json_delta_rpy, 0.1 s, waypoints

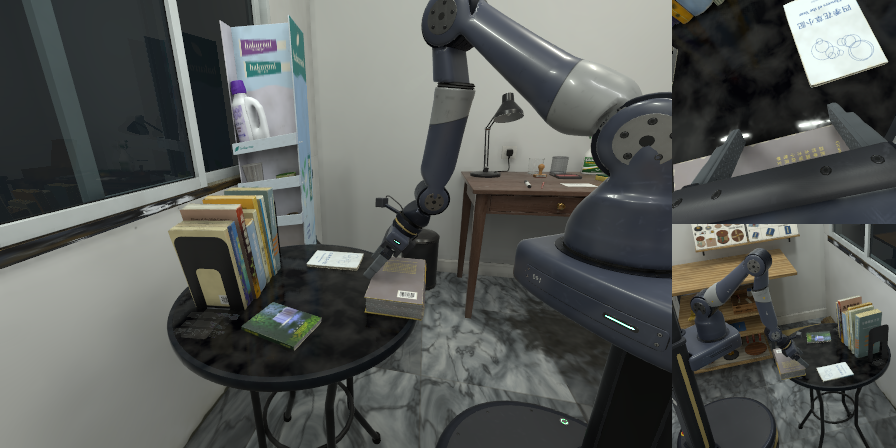R 324 -357 48, 51 -30 -81, -52 -85 -1, 99. Base. Camera 589 306 390, -24 -92 -31, -96 26 -4

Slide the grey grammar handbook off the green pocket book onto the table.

{"arm": {"position": {"x": -31.2, "y": 6.5, "z": -1.1}, "rotation": {"roll": 0.2, "pitch": 0.1, "yaw": -8.4}}, "base": {"forward": 0.1, "left": 0.4, "turn_left": 0.0}}
